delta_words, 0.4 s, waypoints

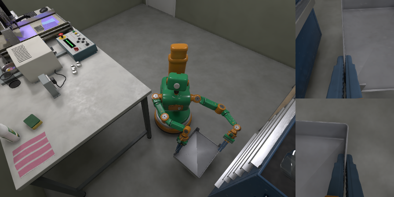R 159 1359 455, -31 85 -42, -71 8 70, 4. L 505 1340 450, -61 54 -59, -71 -4 70, 3. Camera 1663, -5 80 60, 100 7 0

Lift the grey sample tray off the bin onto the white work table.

R left 4 up 40 near 4 tipnear 2 ccw 2 tipright 2 close 3 L left 2 up 39 away 3 ccw 1 close 2
